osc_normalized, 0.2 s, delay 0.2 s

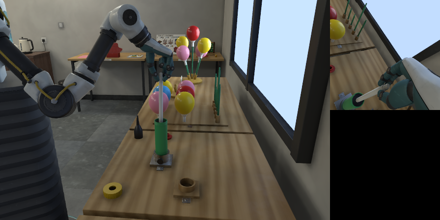R 517 -325 329, 5 0 -100, 100 0 5, 6, tips 15 36 124, 24 56 125, 7 57 125, -10 43 56, -22 42 51. Base. Camera 176 -1103 524, 39 85 -35, 91 -42 -2

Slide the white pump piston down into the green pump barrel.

[-0.010, 0.003, -0.233, 0.000, 0.000, 0.000, 1.00, 0.000, 0.000, 0.000, 0.000, 0.000, 0.000, 0.000, 0.000, 0.000, 0.000, 0.000, 0.000, 0.000, 0.000, 0.000, 0.000, 0.000, 0.000]
